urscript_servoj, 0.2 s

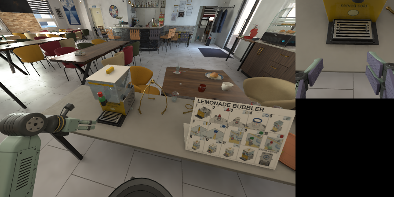R joints -98 61 55 122 95 95 8, 619 259 145, 58 -21 -79, -36 -93 -1, 76. Torso joints 596. Base. Camera 241 -14 578, 77 -13 -62, -16 -99 0
servoj([-1.7178, 1.0685, 0.9636, 2.1350, 1.6552, 1.6609, 0.1459])
rq_move(93)
set_torso([0.596])
set_base([0.000, 0.000, 0.0000])

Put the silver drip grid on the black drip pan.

servoj([-1.7183, 1.0673, 0.9649, 2.1375, 1.6584, 1.6600, 0.1444])
rq_move(85)
